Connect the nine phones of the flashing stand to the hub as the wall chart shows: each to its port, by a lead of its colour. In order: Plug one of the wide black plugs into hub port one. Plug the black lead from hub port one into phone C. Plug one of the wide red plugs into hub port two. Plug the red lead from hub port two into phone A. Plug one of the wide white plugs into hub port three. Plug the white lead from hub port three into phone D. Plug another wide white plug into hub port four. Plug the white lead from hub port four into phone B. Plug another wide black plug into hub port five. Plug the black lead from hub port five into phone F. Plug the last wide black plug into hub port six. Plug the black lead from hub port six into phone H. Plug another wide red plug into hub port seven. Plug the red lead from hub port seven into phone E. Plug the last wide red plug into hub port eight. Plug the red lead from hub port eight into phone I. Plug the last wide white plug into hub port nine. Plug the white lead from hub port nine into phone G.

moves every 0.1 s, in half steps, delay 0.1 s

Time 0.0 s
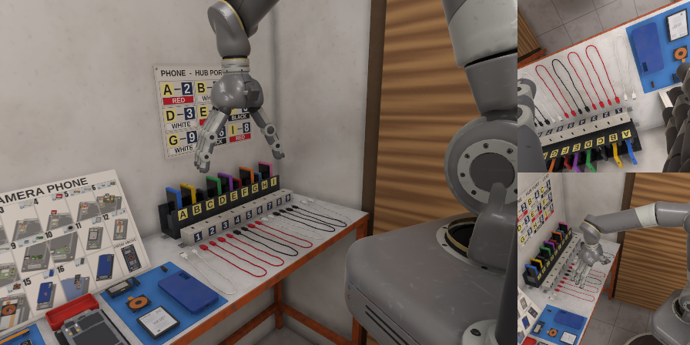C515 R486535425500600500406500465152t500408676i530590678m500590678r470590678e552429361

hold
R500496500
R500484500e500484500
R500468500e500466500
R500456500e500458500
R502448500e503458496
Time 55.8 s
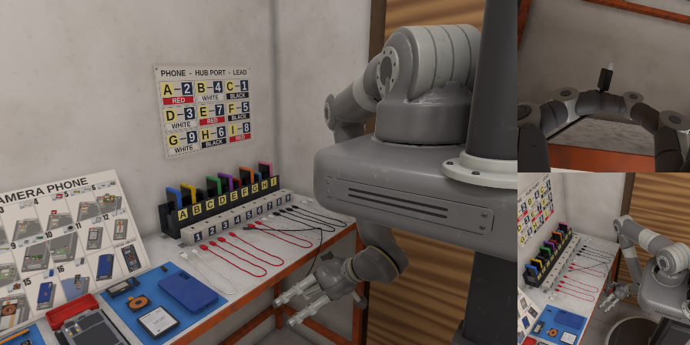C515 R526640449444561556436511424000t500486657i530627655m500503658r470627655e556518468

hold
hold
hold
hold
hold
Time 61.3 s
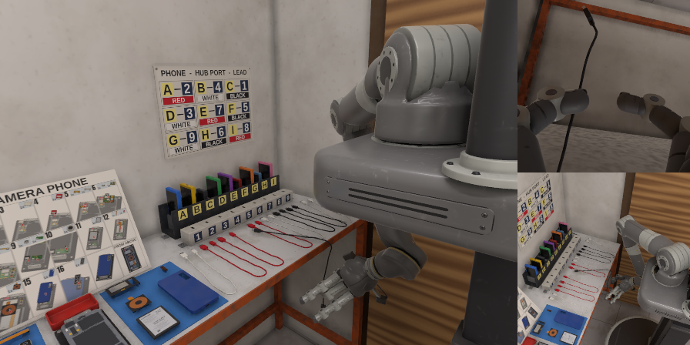C515 R546649463444563554438510423025t500473657i530624658m500522658r470624658e561520468

R518484497485478493500t500499501i500502498m500501502r500502498
R517482499484474492500t500500501m500503502
R517482499484474492500
R513486498487480495500
R509490501491486495500
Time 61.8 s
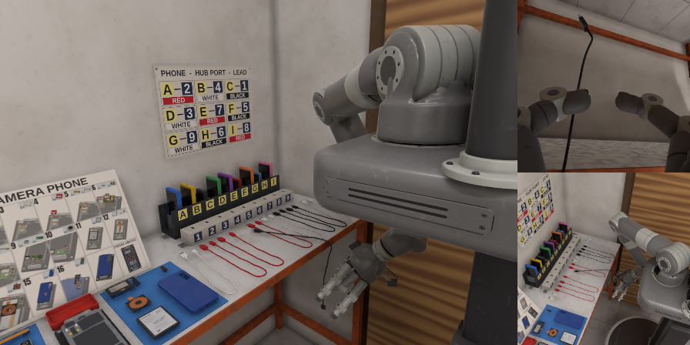C515 R551645461439572532456502410026t500474658i530625657m500523660r470625657e550512469

R504496500495492497500
R502498501
hold
hold
hold
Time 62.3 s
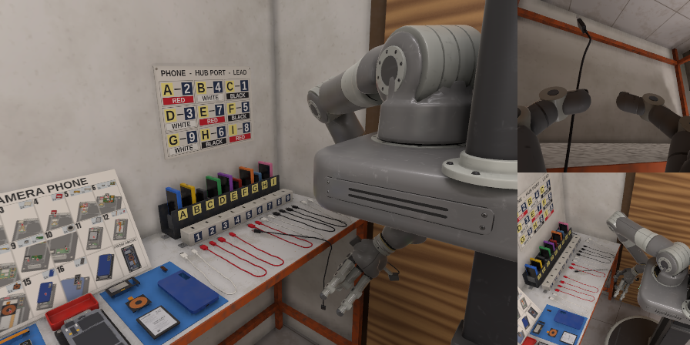C515 R552644461439574526461500408026t500474658i530625657m500524660r470625657e546510469

hold
hold
R501500498
R507500492
R513504487
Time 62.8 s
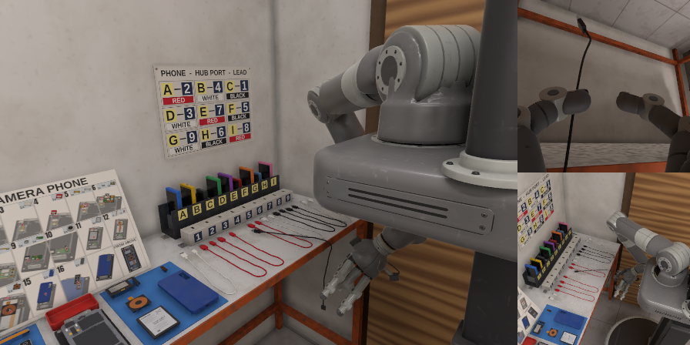C515 R552644461439574526461500408026t500474658i530625657m500524660r470625657e546510469

R519516488
R521528492
R520542502
R519554511
R517556515
